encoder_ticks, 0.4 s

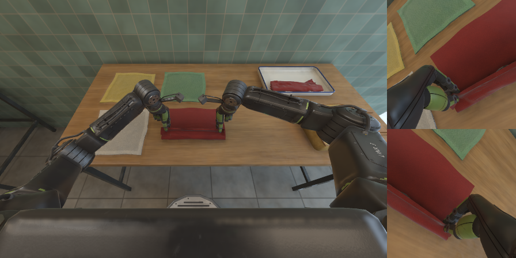R joints 66 36 -81 101 59 -84 65, 443 -121 44, -43 -1 -90, 90 -1 -43, 0, tips 16 38 126, 25 49 125, 8 50 126, -10 43 56, -22 42 51. L joints 43 28 -49 100 43 -98 50, 450 125 41, -43 -4 -90, -90 1 43, 0, tips 16 -39 125, 25 -50 125, 7 -50 126, -10 -43 56, -22 -42 51. Torso joints 450. Base. Head 0 57. Camera 93 0 585, 54 0 -84, 0 -100 0
2801,2454,1123,3201,2723,1088,2792,0,16,38,126,25,49,125,8,50,126,-10,43,56,-22,42,51,2537,2372,1492,3188,2542,931,2613,0,16,-39,125,25,-50,125,7,-50,126,-10,-43,56,-22,-42,51,450,0,0,2048,2047,2699

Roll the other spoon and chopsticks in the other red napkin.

2801,2440,1126,3162,2740,1091,2767,1,17,61,117,21,40,122,5,39,121,-10,42,56,-21,41,51,2550,2357,1488,3146,2547,931,2597,0,17,-60,117,22,-41,122,6,-42,121,-10,-43,56,-21,-41,51,450,0,0,2048,2047,2699
